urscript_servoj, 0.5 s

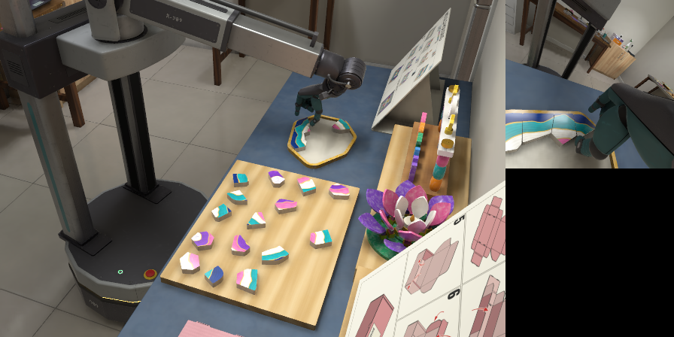R joints -20 75 228 20 -113 -143, 561 234 842, -11 -6 -99, -97 23 9, 28, tips 15 16 122, 15 81 123, 6 36 86, -9 31 78, -18 32 70. Torso joints 709. Base. Camera 1160 -957 1682, -44 65 -62, 83 56 0
servoj([-0.3490, 1.3139, 0.228, 0.3486, -1.9710, -2.5030])
rq_move(179)
set_thumb([0.015, 0.016, 0.122])
set_index([0.015, 0.081, 0.123])
set_middle([0.006, 0.036, 0.086])
set_ring([-0.009, 0.031, 0.078])
set_little([-0.018, 0.032, 0.070])
set_torso([0.709])
set_base([0.000, 0.000, 0.0000])

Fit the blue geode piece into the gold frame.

servoj([-0.1130, 1.3486, 0.182, 0.4595, -1.8505, -2.2220])
set_thumb([0.015, 0.014, 0.122])
set_index([0.015, 0.077, 0.123])
set_middle([0.006, 0.036, 0.087])
set_little([-0.018, 0.033, 0.070])
